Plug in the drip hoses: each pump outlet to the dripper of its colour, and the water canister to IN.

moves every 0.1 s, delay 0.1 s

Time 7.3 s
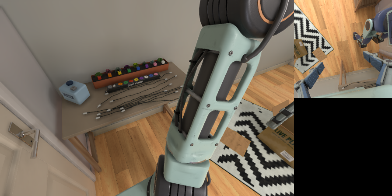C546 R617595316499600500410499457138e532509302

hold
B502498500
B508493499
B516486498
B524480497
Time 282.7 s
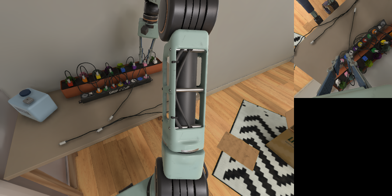C546 R495591405485599494401485501024e518519321

R469505456481506502500
R468507457481506502500
R469509458482507502500
R469509457482507502500
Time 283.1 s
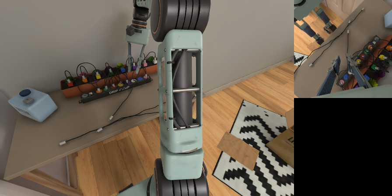C546 R481593386481594470402485514024e514519321

R469509457482506502500
R469511458482506502500
R469513458482506502500
R470514458482506502500
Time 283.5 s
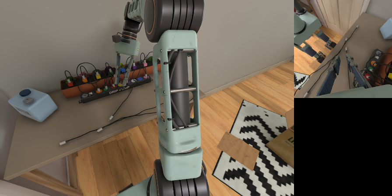C546 R468597367475582449405488528024e511519321

R471517460482507502500
R472521461482507502500e499507509
R475528467483506502500
R481537477484506502500
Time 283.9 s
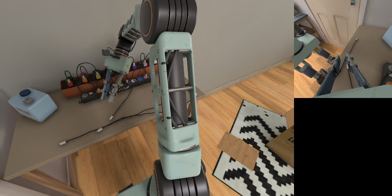C546 R454607348466563430409496540024e509522325

R491544493487505502508
R503546511493503501500
R510541521
R511531521
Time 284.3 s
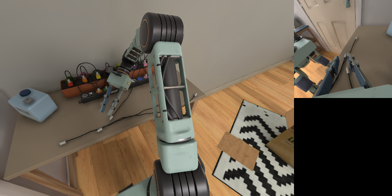C546 R453626350462553424411500545032e508536338

R508520515
R503509507
R500501501500500500500
hold
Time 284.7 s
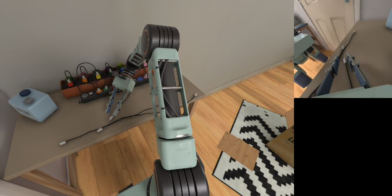C546 R455631354462553424411500545032e508541342

R500500500
R499503499500500501492
R497508498498499501500
R497512498497499501500
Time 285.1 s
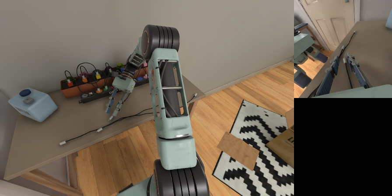C546 R455632354461552424411500545030e508541342

R498514499
R500511500
R500508500
R500504500
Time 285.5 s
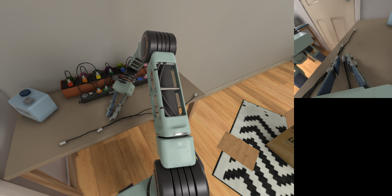C546 R454637353462550422410500544024e508546345

hold
R500500500500500500476
hold
hold
